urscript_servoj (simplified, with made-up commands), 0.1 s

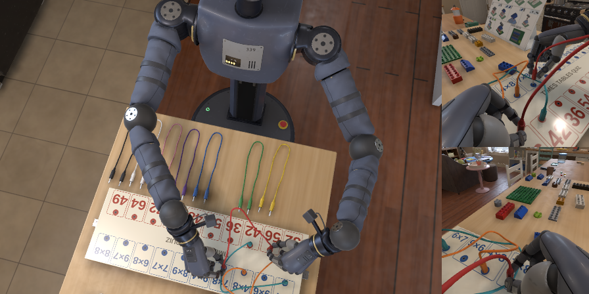R joints 80 6 -67 48 77 -50 38, 732 77 79, -10 58 -81, 99 17 0, 0, tips 14 36 124, 16 59 125, 7 44 66, -10 42 58, -22 41 53. L joints 63 37 -37 68 89 -76 6, 655 207 79, -22 -54 -81, -92 38 0, 1, tips 15 -35 124, 16 -58 126, 7 -44 65, -10 -42 58, -22 -41 53. Torso joints 644. Base. Camera 854 121 1291, -36 -10 -93, -23 97 -1
right: servoj([1.4016, 0.1016, -1.1695, 0.8339, 1.3437, -0.8806, 0.6694])
right: rq_move(254)
right: set_thumb([0.014, 0.036, 0.124])
right: set_index([0.016, 0.059, 0.125])
right: set_middle([0.007, 0.044, 0.066])
right: set_ring([-0.010, 0.042, 0.058])
right: set_little([-0.022, 0.041, 0.053])
left: servoj([1.0983, 0.6507, -0.6491, 1.1836, 1.5614, -1.3197, 0.0960])
left: rq_move(253)
left: set_thumb([0.015, -0.035, 0.124])
left: set_index([0.016, -0.058, 0.126])
left: set_middle([0.007, -0.044, 0.065])
left: set_ring([-0.010, -0.042, 0.058])
left: set_little([-0.022, -0.041, 0.053])
set_torso([0.644])
set_base([0.000, 0.000, 0.0000])

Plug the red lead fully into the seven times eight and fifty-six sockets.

right: servoj([1.4013, 0.1028, -1.1691, 0.8351, 1.3443, -0.8813, 0.6691])
right: set_thumb([0.015, 0.041, 0.123])
right: set_index([0.017, 0.054, 0.124])
right: set_middle([0.007, 0.044, 0.065])
right: set_ring([-0.010, 0.043, 0.058])
left: servoj([1.0982, 0.6507, -0.6493, 1.1845, 1.5611, -1.3196, 0.0969])
left: rq_move(255)
left: set_thumb([0.016, -0.040, 0.123])
left: set_index([0.017, -0.053, 0.124])
left: set_little([-0.021, -0.041, 0.053])
set_base([0.000, 0.000, 0.0004])
